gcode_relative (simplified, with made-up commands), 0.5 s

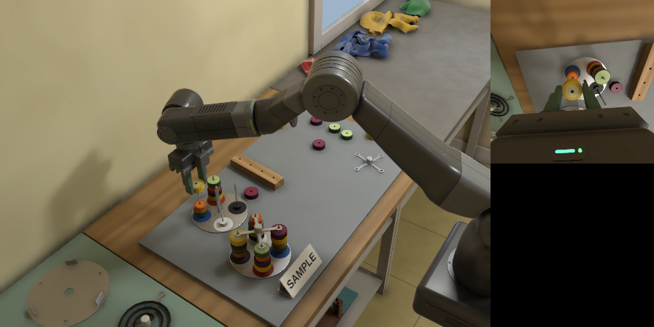R 730 192 127, 0 0 -100, 0 -100 0, 39. Base. Camera -3 862 983, 50 -59 -63, -79 -60 -6

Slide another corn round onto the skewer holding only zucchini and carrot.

G91 G1 X-0.1 Y-0.3 Z-11.2 A0.0 B0.0 C0.0 S37.6
